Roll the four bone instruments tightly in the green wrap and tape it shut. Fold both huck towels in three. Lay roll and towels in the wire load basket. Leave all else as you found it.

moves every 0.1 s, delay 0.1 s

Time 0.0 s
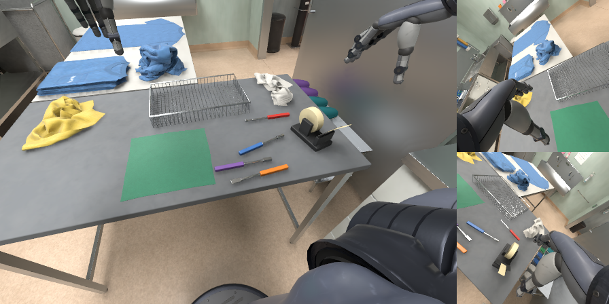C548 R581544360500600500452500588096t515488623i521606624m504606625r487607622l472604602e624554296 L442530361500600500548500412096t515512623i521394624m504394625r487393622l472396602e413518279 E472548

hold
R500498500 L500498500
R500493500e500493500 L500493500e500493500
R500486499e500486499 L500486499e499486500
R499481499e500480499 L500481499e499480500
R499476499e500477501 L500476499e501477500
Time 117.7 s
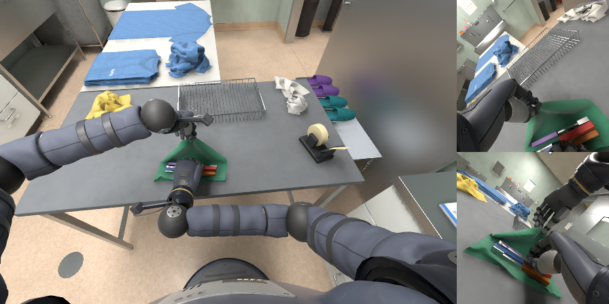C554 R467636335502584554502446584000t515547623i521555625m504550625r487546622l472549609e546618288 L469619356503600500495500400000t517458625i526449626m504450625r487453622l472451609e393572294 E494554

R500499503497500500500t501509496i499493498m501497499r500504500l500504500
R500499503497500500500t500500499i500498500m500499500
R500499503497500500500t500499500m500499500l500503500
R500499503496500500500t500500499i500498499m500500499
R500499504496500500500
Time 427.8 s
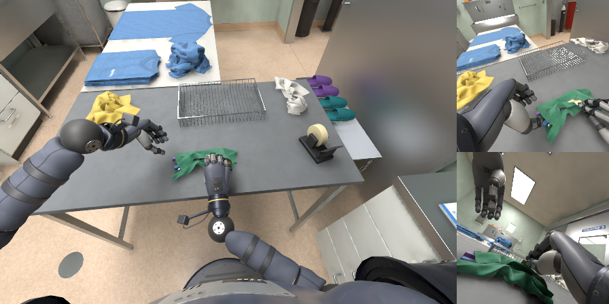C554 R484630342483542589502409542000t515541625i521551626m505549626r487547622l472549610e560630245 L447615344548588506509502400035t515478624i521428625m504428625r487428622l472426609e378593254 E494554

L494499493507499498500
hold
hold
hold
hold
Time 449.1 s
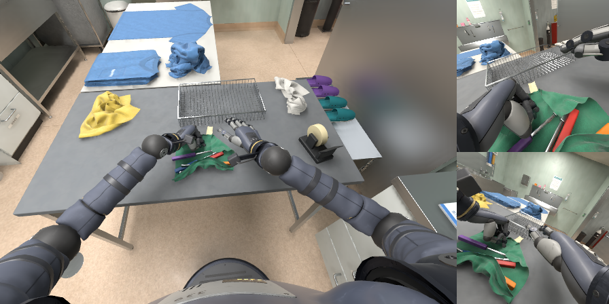C554 R503629355463588529482463591028t560601576i526639602m504649607r483641602l460615593e595612279 L475644369548587513494518402000t521457580i518456623m506456574r490460566l478461560e406611272 E494554

Rt498485510i491464523m499453521r501478514l501495504 Li498494502
Rt488471513i491430527m500411502r504429512l506460513 Li498494502
Rt476459507i495421515m502409464r506406478l514428494 Li498496501
Rt467457495i499446502m502443452r506428451l515433468 Li498495501
Rt475469492i501472496r503470455l505462457 Li498495501
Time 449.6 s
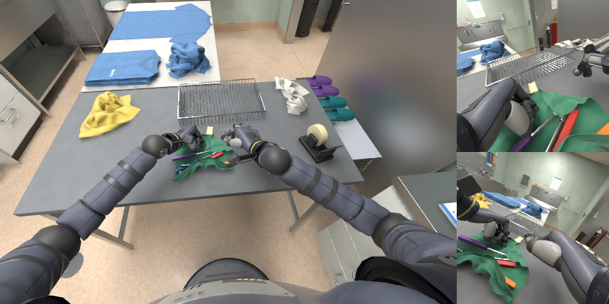C554 R503629355463588529482463591000t541569588i517565628m505550598r488553603l473559598e595612279 L475644369548587513494518402000t521456580i518455624m506456574r490460566l478461560e406611272 E494554

Rt486485496 L500502500
Rt495494499i500495498m501499494r500499493
R499502500t498498499i500498500m501500495r500500496l501501497
R499509499t499498498i500498500 Li498494502
R499517498i500500501
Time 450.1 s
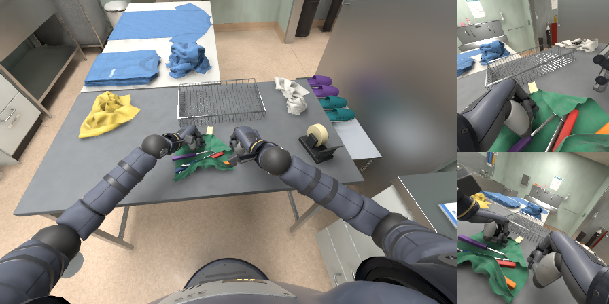C554 R503629355463588529482463591000t522545582i517548624m506543575r490540567l477538561e595612279 L475644369548587513494518402000t521456580i518454624m506456574r490460566l478461560e406611272 E494554

R498521497
R498521498 Li498494502
R498520500500501500500i500500501
R499520501i500498500 Li498494501
R500512502i500499500
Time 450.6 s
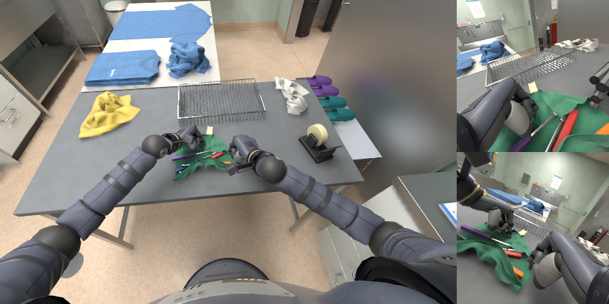C554 R502640354463588529482463591000t521544580i517549625m507543574r490540567l477539560e592616274 L475643369548587513494518402000t521456580i517452625m506456574r490460566l478461560e406611272 E494554

R500504501
Li498494501
hold
hold
R500501503
R499501507500500501500
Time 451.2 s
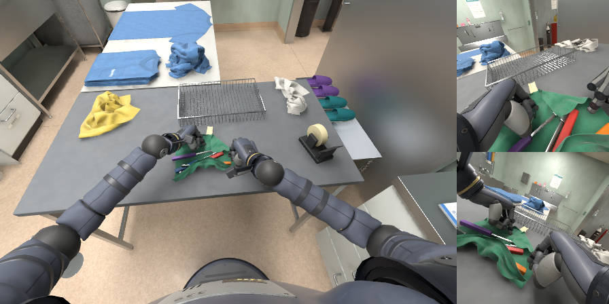C554 R502642355463588529483463591000t521544580i517548625m507543574r490540567l477539560e592617274 L475644369548587513494518402000t521456580i517452625m506456574r490460566l478461560e406611272 E494554

R498501510 Li498493502
R498501511
R498501511 Li498494502
R498500511e497497509 Li498496501
R499501509501502499500e495499507
